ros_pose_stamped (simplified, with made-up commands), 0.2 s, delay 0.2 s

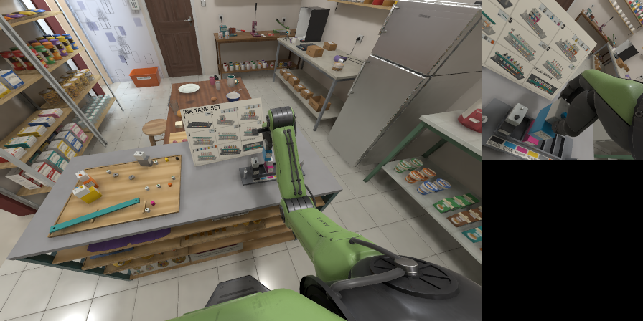R 617 -243 204, -2 -13 -99, 99 -10 0, 36, tips 15 22 124, 23 73 126, 6 73 125, -10 43 56. Base. Camera 127 -16 683, 65 -14 -75, -21 -98 0
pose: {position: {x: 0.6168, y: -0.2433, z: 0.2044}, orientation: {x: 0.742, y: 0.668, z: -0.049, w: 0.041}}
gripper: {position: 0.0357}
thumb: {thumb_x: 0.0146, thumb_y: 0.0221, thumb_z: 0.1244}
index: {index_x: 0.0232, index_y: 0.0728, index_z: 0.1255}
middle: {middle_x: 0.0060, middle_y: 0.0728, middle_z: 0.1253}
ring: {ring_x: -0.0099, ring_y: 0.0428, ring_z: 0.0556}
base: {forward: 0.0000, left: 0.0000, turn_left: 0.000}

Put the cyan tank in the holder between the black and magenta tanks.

pose: {position: {x: 0.6170, y: -0.2295, z: 0.1435}, orientation: {x: 0.719, y: 0.692, z: -0.048, w: 0.046}}
gripper: {position: 0.0206}
thumb: {thumb_x: 0.0162, thumb_y: 0.0421, thumb_z: 0.1194}
index: {index_x: 0.0225, index_y: 0.0633, index_z: 0.1236}
middle: {middle_x: 0.0060, middle_y: 0.0620, middle_z: 0.1220}
ring: {ring_x: -0.0099, ring_y: 0.0424, ring_z: 0.0562}
